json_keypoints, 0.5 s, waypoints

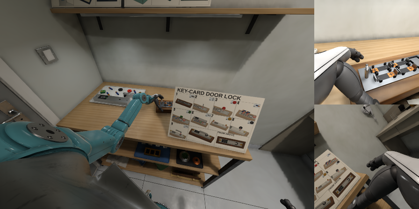R 372 -254 902, 60 79 -9, 79 -61 -1, 96, tips 15 -12 123, 21 106 124, 4 106 125. L 633 362 860, 36 -56 -75, -84 -54 0, 96, tips 15 25 116, 21 -118 116, 4 -120 116. Base. Head 36 42. Camera 128 49 1394, 60 43 -67, 59 -81 0
{"right": {"points": [299.0, -349.0, 913.1, 325.4, -218.8, 902.9, 417.6, -289.2, 902.1], "thumb": [15.0, -12.0, 123.1], "index": [21.2, 105.6, 124.3], "middle": [4.0, 106.3, 125.3]}, "left": {"points": [589.5, 429.4, 949.3, 584.2, 330.9, 859.7, 681.6, 393.8, 859.8], "thumb": [15.2, 24.7, 115.6], "index": [20.9, -117.8, 116.1], "middle": [4.0, -120.0, 115.9]}, "base": [0.0, 0.0, 0.000], "head": [0.626, 0.734]}

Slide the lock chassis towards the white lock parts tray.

{"right": {"points": [299.0, -349.0, 912.9, 325.4, -218.8, 902.9, 417.6, -289.1, 902.0]}, "left": {"points": [593.0, 424.0, 936.9, 587.9, 325.7, 847.1, 685.2, 388.9, 847.3], "thumb": [15.2, 27.4, 114.3], "index": [20.9, -120.9, 114.4], "middle": [4.0, -121.6, 115.8]}, "base": [0.1, 0.2, 0.001], "head": [0.623, 0.734]}
